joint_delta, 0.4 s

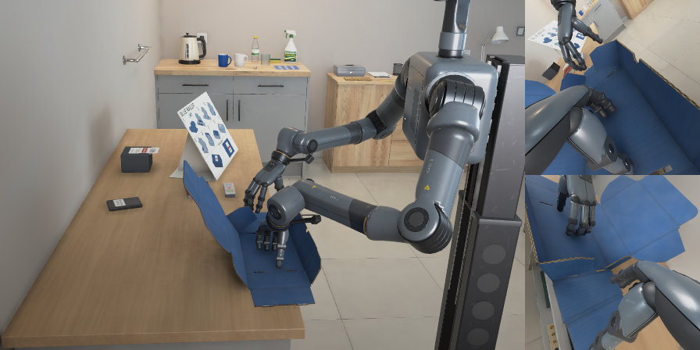R joints 13 45 -38 112 43 -54 -4, 513 -143 862, 3 -3 -100, 66 75 0, 96, tips 17 -13 122, 29 102 125, 6 107 125, -18 107 121. L joints 10 40 -38 108 56 -56 -36, 469 111 818, 6 1 -100, -30 95 -1, 80, tips 18 3 123, 28 -92 124, 6 -94 125, -17 -94 121. Torso joints 737. Base. Camera 384 1426 1519, 9 -94 -34, -99 -10 3

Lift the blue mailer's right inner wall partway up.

R494592505530700547269499t500500500i501504499m500500500r500500500 L500495494478504510484496t499496501i500500500m500501500r500500500 T499 B500500500
